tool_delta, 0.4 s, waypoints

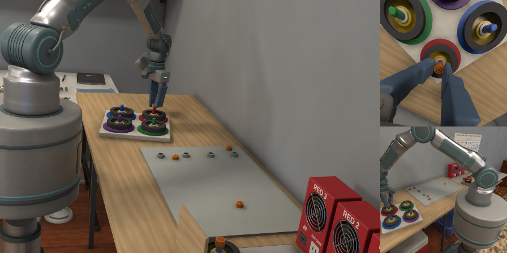R -80 593 1892, 0 100 0, -64 0 77, 20. Base. Camera 676, 4 33 94, 99 -11 0

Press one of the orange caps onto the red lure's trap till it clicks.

R500500508500500500480 B500500500
